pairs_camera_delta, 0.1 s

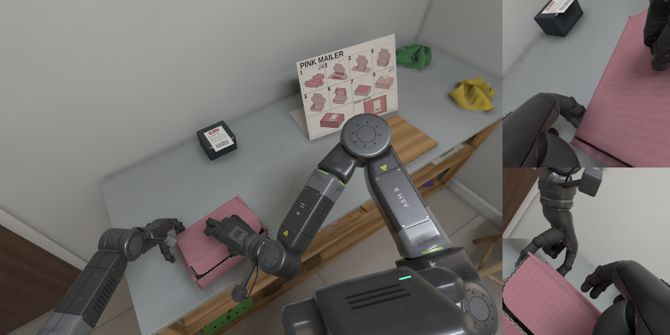R -82 197 736, -28 34 89, -73 -68 3, 66, tips 15 5 125, 24 86 125, 6 86 125, -10 40 66, -21 39 59. L -221 228 801, 20 69 69, -7 71 -70, 73, tips 15 -3 124, 24 -91 125, 6 -91 125, -9 -40 66, -22 -39 60. Base. Camera 1561, -8 -62 -78

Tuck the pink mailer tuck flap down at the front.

R: position x=+1 y=+6 z=+8 rotation rx=+0.5 ry=-0.2 rz=+0.4 grip=-15 thumb thumb_x=+0 thumb_y=+5 thumb_z=+0 ring ring_x=+0 ring_y=+0 ring_z=-1 little little_x=+0 little_y=+0 little_z=+0 | L: position x=+0 y=+0 z=+0 rotation rx=+0.0 ry=+0.0 rz=-0.1 grip=-1 thumb thumb_x=+0 thumb_y=+0 thumb_z=+0 index index_x=+0 index_y=+0 index_z=+0 middle middle_x=+0 middle_y=+0 middle_z=+0 ring ring_x=+0 ring_y=+0 ring_z=-1 little little_x=+0 little_y=+0 little_z=+0 | base forward=+0 left=+0 turn_left=+0.0
